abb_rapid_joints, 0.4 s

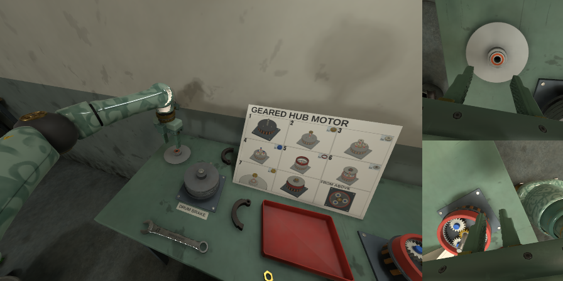R joints 114 126 -86 138 -135 135 -103, 204 -483 155, 0 -1 -100, -91 41 0, 21. L joints 96 35 -89 70 122 -109 51, 603 261 83, -2 1 -100, -32 -95 -1, 58. Torso joints 279. Base. Camera 174 14 484, 76 13 -64, 17 -99 0
T_ROB_R: MoveAbsJ [113.7,125.5,-86.4,137.5,-134.9,134.5,-103.3], vmax, fine, tool0;
T_ROB_R: g_MoveTo 21.4;
T_ROB_L: MoveAbsJ [96.4,35.3,-88.6,69.8,122.4,-108.6,50.8], vmax, fine, tool0;
T_ROB_L: g_MoveTo 57.9;
Set_torso [278.5];
Set_base [0.0,0.0,0.0];

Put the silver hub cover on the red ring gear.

T_ROB_R: MoveAbsJ [113.3,125.2,-86.3,137.4,-135.0,134.5,-103.2], vmax, fine, tool0;
T_ROB_L: MoveAbsJ [94.6,33.6,-88.2,67.4,119.9,-106.5,48.9], vmax, fine, tool0;
Set_base [-0.1,-0.1,0.0];
